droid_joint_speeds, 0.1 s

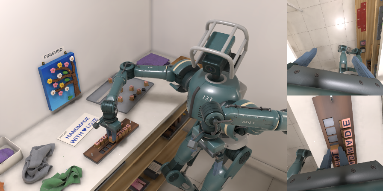R joints 90 43 -96 92 -90 83 24, 503 -213 860, 0 0 -100, 42 -91 0, 21. L joints -9 129 32 98 132 -101 26, 369 348 1164, 0 0 -100, 0 -100 0, 110. Torso joints 331. Base. Camera 866 832 1927, -38 -71 -59, -88 48 -1

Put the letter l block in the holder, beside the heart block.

[-0.07, -0.02, -0.02, -0.05, -0.05, -0.07, -0.02, 0.88, 0.00, 0.00, 0.00, 0.00, 0.00, 0.00, 0.00, 0.00, 0.000, 0.000, 0.000, 0.00]
